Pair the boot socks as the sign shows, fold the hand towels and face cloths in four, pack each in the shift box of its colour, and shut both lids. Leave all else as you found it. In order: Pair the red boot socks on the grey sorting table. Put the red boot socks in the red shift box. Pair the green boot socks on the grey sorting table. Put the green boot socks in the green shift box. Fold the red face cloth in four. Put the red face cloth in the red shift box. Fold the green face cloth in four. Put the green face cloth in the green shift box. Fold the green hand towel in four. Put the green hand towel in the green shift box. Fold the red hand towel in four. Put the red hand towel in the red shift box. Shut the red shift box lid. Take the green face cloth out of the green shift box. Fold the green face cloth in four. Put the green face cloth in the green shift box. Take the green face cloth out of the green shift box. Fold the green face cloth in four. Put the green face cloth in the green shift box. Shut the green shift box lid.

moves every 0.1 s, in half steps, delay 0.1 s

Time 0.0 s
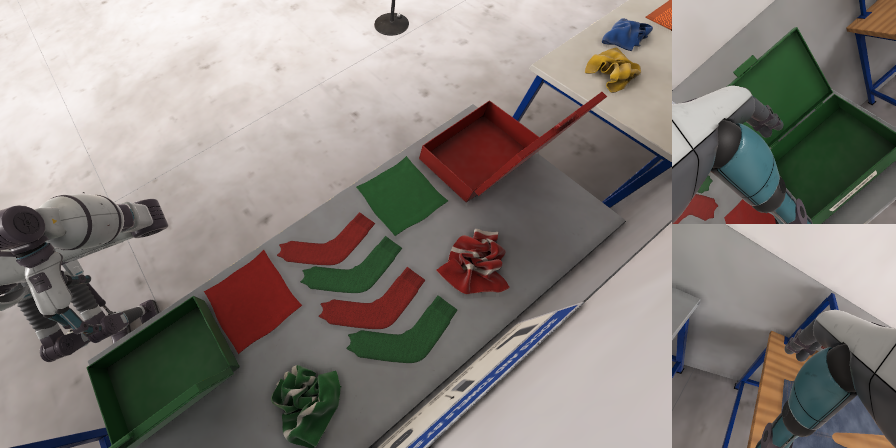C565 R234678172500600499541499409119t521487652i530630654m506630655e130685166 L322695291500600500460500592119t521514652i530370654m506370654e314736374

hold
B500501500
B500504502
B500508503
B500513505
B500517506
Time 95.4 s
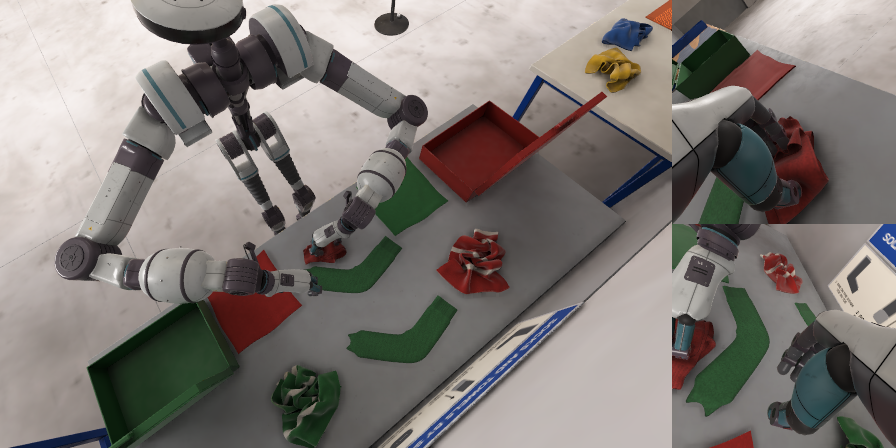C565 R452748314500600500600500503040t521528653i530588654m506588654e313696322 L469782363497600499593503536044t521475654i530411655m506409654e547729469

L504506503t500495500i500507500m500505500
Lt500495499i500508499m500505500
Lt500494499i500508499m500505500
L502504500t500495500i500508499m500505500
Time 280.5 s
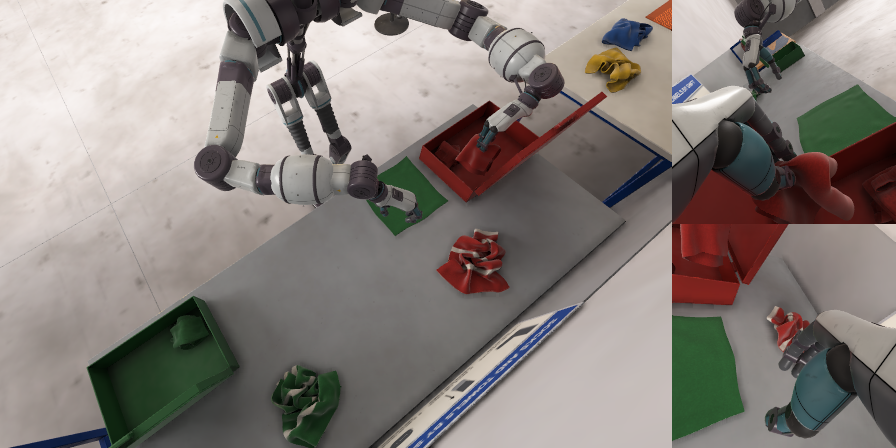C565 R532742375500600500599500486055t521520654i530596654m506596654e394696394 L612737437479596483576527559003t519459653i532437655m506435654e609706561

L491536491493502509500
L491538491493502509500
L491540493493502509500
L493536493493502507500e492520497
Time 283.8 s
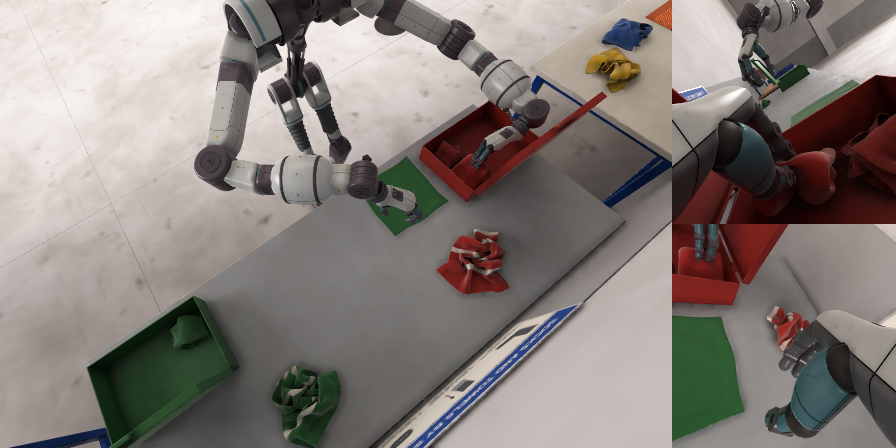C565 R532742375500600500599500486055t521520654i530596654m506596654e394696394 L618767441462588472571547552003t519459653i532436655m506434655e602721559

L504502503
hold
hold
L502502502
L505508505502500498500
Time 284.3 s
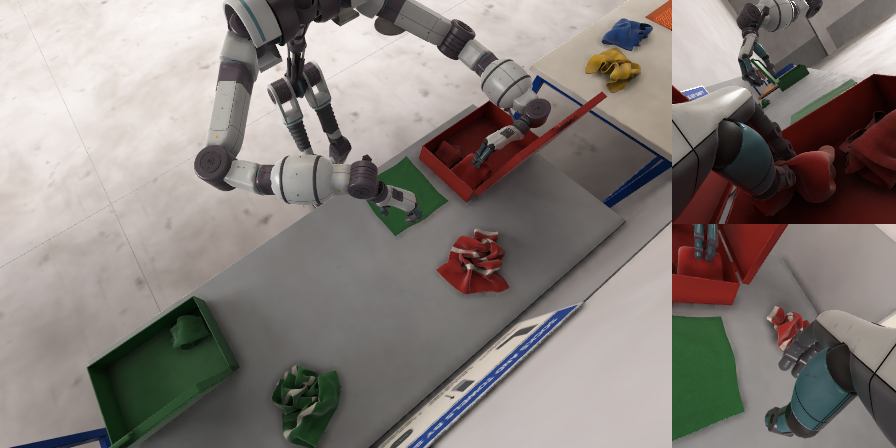C565 R532742375500600500599500486055t521520654i530596654m506596654e394696394 L618768441462588472571547552003t519459653i532436655m506434655e602721559

L509514507503500496500
L509516507503500496500
L509518507504500497500
L509518507505500495500
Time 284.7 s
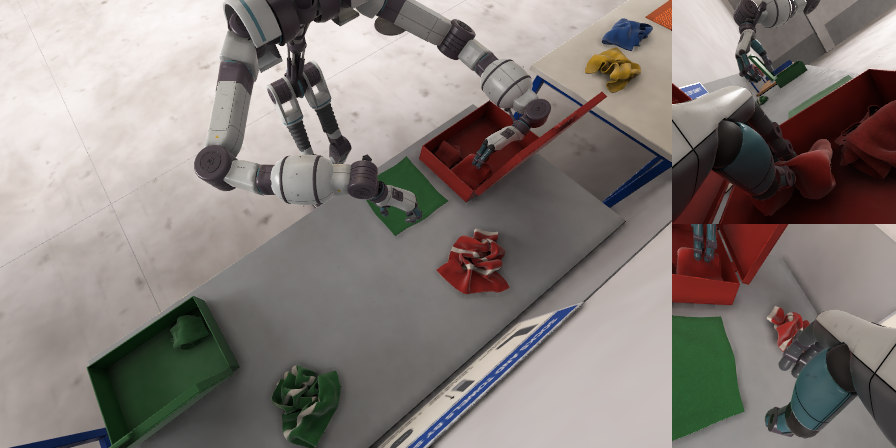C565 R532742375500600500599500486055t521520654i530596654m506596654e394696394 L620771443464590474572544553003t519459653i532436655m506434655e602721559

L509518505505500493500
L507520505505500493500
L505520505505500493500
L505520505505500491500e504492501
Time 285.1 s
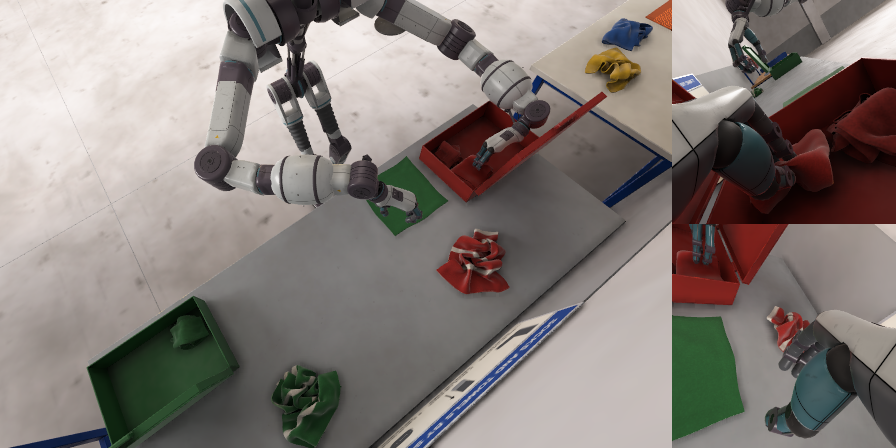C565 R532742375500600500599500486055t521520654i530596654m506596654e394696394 L622775444468592477574539555003t519459653i532436655m506434654e602721559

L504518503505502491500e504490499
L502516502505502493500
L502516502505500495500
L502508500
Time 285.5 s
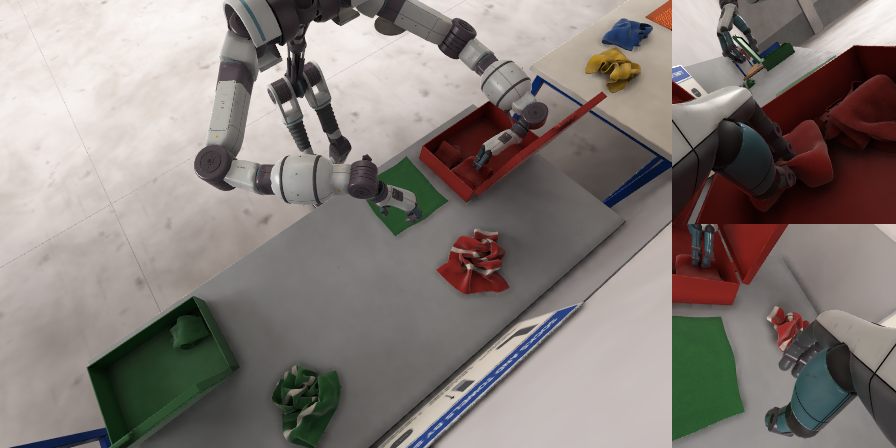C565 R532742375500600500599500486055t521520654i530596654m506596654e394696394 L623779445473595481576533556003t519459653i532437655m506435654e603720559

hold
L500502500500500498500
hold
hold
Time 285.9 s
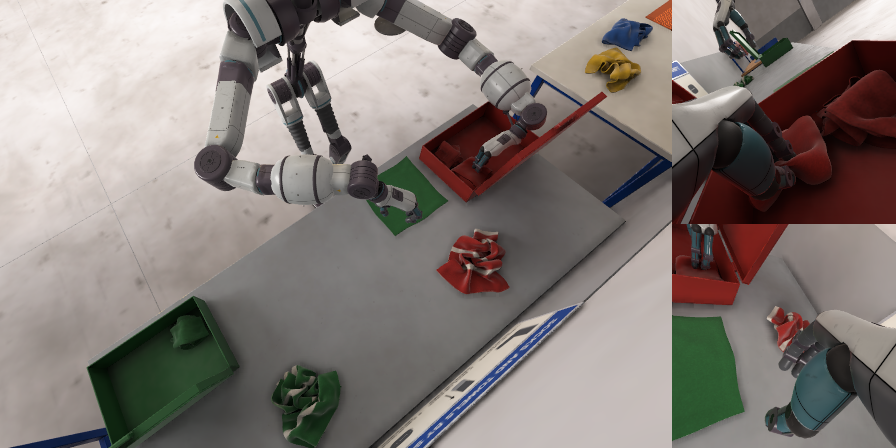C565 R532742375500600500599500486055t521520654i530596654m506596654e394696394 L623780445475595482577531556003t519459653i532437655m506435654e603720559

L502500502t506469489i497519492m500507496
L506500503t504490496i498499498m499492499
L507502505t503512500i499476501m500478501
L505500505t503521500i499470500m500473501
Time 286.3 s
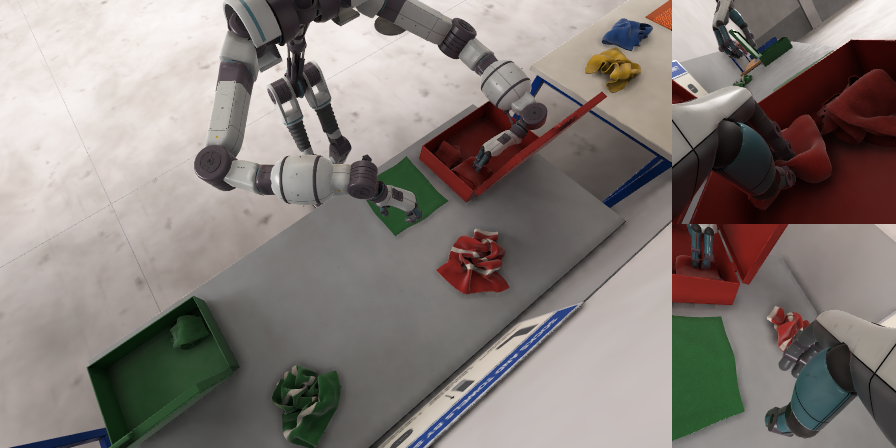C565 R532742375500600500599500486055t521520654i530596654m506596654e394696394 L624780446475595482577531556010t519459652i531430656m505426654e603720559

L505498505t503525500i499472498m501477500
L506498503t500515500i499484498m500487499
L506498503t500505500i500495499m500496500
L506498503t500499500
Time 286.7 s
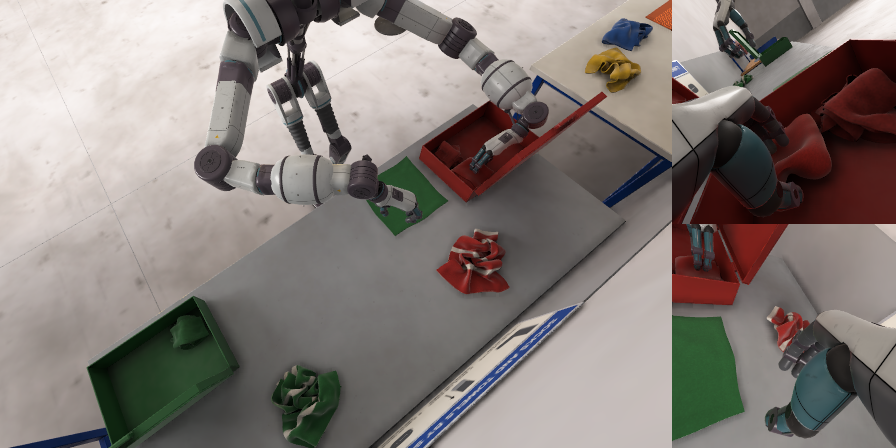C565 R532742375500600500599500486055t521520654i530596654m506596654e394696394 L625780447475595482577531556058t521482653i530403654m506404654e603720559

L505496505
L505496505
L505494505
L505490505
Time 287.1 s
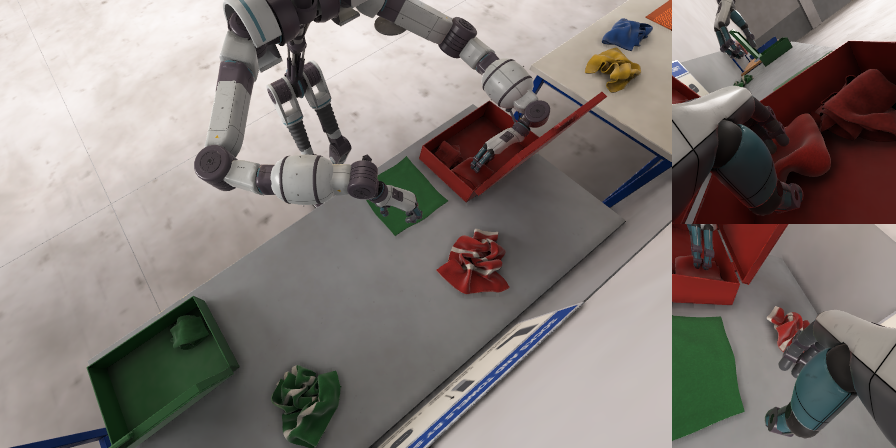C565 R532742375500600500599500486055t521520654i530596654m506596654e394696394 L627779447475595482577531556055t522480653i530404654m506404655e603719559

L505488505
L506486503
L504482503
L504478503
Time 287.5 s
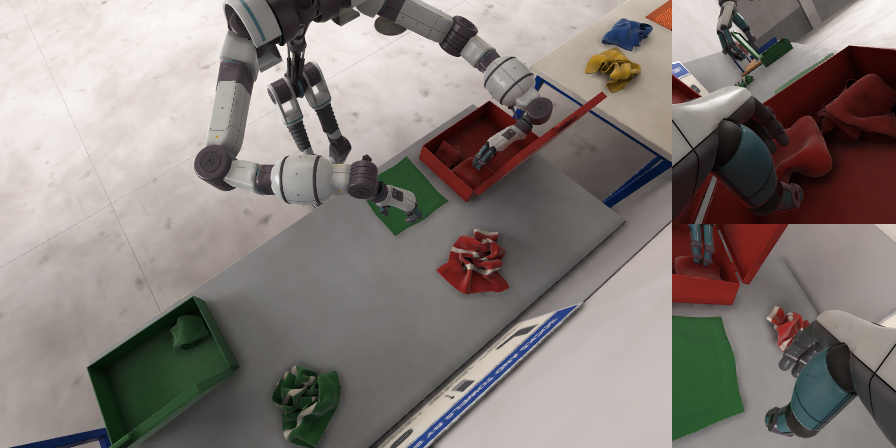C565 R532742375500600500599500486055t521520654i530596654m506596654e394696394 L628776448475595482577531556055t522480653i530404654m506404655e604718560

L504472503
L502470502
L500478500
L500492500
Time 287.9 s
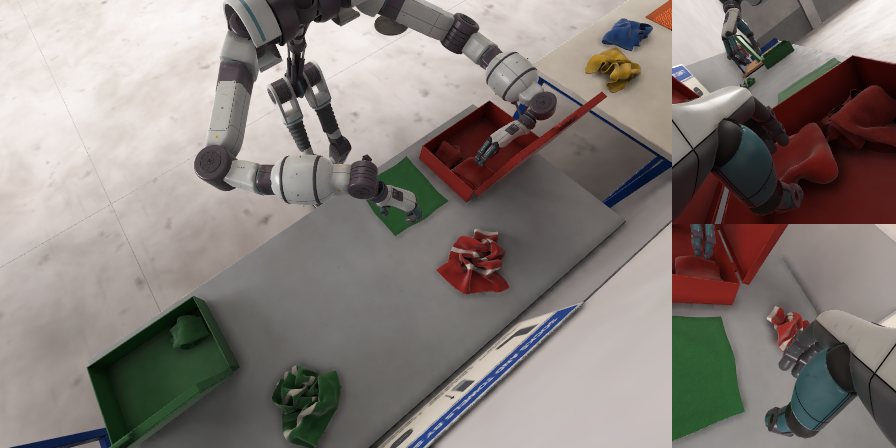C565 R532742375500600500599500486055t521520654i530596654m506596654e394696394 L628770449475595482577531556055t522480653i530404654m506404655e605716562

hold
hold
L500488500502500498500
L500472500507500493500e511476508
L500456502510500487500e517464512
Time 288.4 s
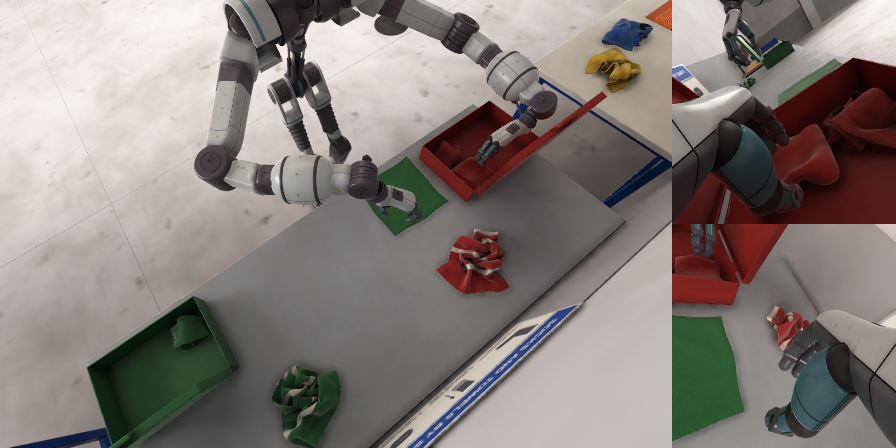C565 R533742375500600500599500486055t521520654i530596654m506596654e394696394 L628768449476596483577530556055t522480653i530404654m506404655e606714562

L498448502512498483500
L496446499512496483500
L494448501515496482500
L492452501515492482500
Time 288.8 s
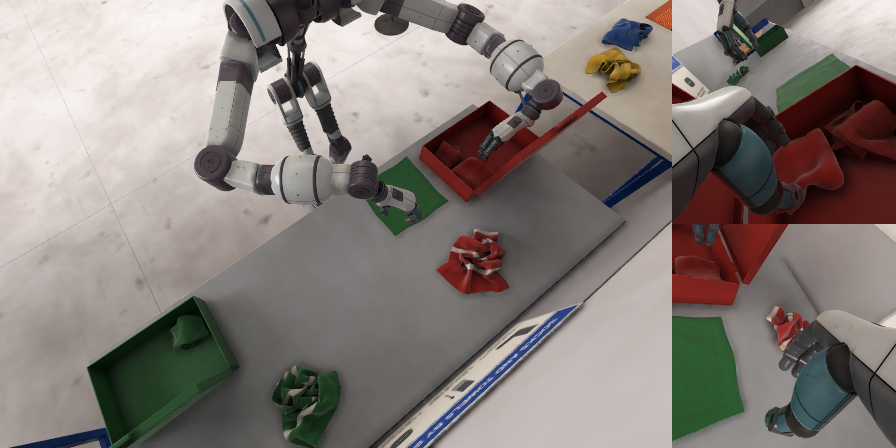C565 R532742375500600500599500486055t521520654i530596654m506596654e394696394 L628758449488599491579515560055t522480653i530404654m506404655e609706565

L494454499516488482500
L492456501516488482500
L490458499515488482500e510462503
L490466501514488484500
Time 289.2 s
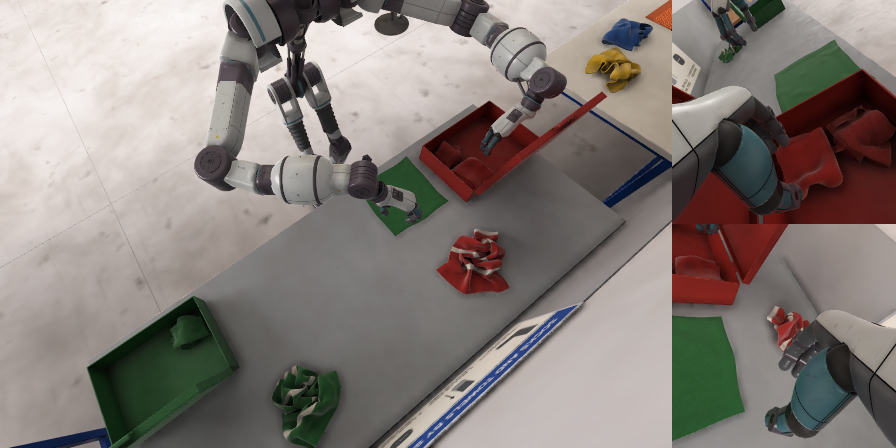C565 R532742375500600500599500486055t521520654i530596654m506596654e394696394 L627748450502600503574496567055t522480653i530404654m506404655e611699566

L492470501512490487500
L494480501509492491500
L496488499507494493500
L498494500
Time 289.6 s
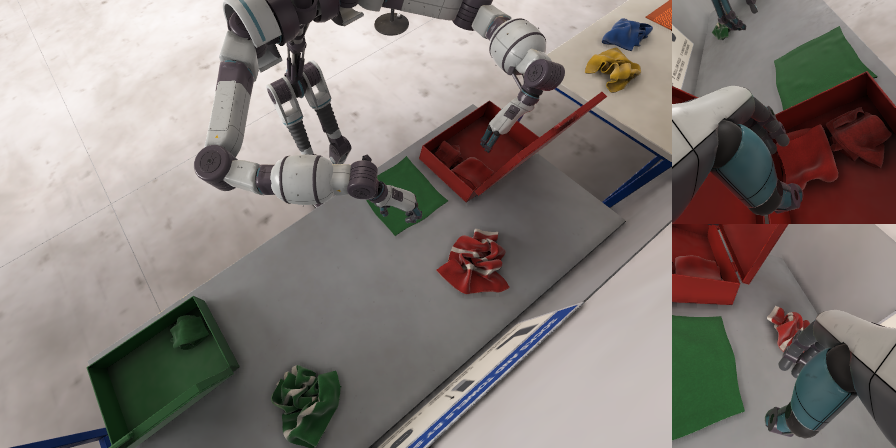C565 R532742375500600500599500486055t521520654i530596654m506596654e394696394 L626743450511599512568484571055t522480653i530404654m506404655e612695566

hold
L500498500
hold
hold
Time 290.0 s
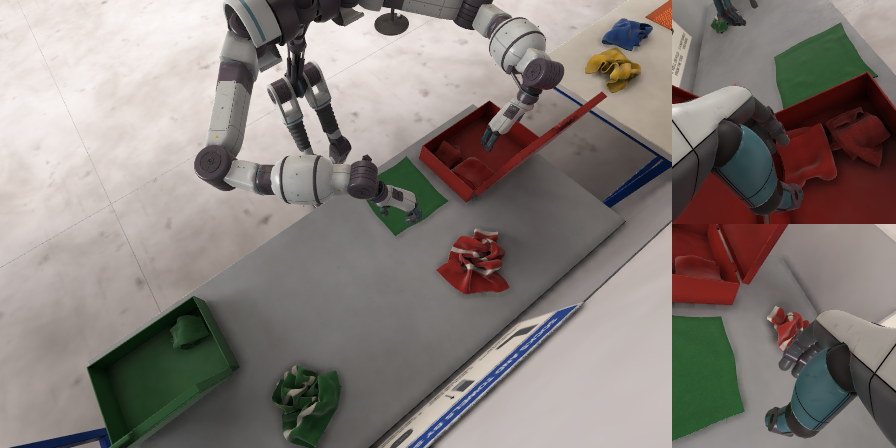C565 R532742375500600500599500486055t521520654i530596654m506596654e394696394 L625742450511599513568483571055t522480653i530404654m506404655e612695566

hold
R492502511500504500500t500505499i500497500m500497500 L482502500498494500500t500497500i500503500m500504499
R485504522500506500500i500496500m500495500 L464500499498486500500t500495500i500505500m500505499
R477506535500510500500t500505500i500496500 L443500501498480502500m500504500
